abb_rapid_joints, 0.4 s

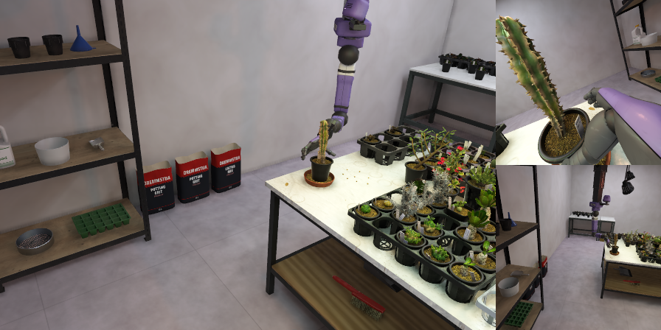R joints 14 -1 110 13 -39 67, 548 -160 116, 86 24 -46, 28 -96 2, 93, tips 15 -28 113, 21 120 108, 4 122 112, -12 122 109, -29 117 86. Torso joints 171. Base. Camera 2272 -356 941, -88 -8 -46, -10 100 2
MoveAbsJ [14.0,-1.3,110.5,12.7,-39.2,67.3], vmax, fine, tool0;
g_MoveTo 93.1;
Set_thumb [14.9,-28.3,112.7];
Set_index [21.4,120.5,107.6];
Set_middle [4.3,122.5,111.7];
Set_ring [-12.3,122.2,108.7];
Set_little [-29.4,116.7,86.0];
Set_torso [171.0];
Set_base [0.0,0.0,0.0];

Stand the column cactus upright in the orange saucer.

MoveAbsJ [15.2,-1.6,125.7,22.4,-60.0,52.3], vmax, fine, tool0;
Set_thumb [14.8,-28.3,112.7];
Set_index [21.5,120.5,107.5];
Set_middle [4.3,121.9,111.6];
Set_ring [-12.4,122.2,108.6];
Set_little [-29.5,116.6,85.8];
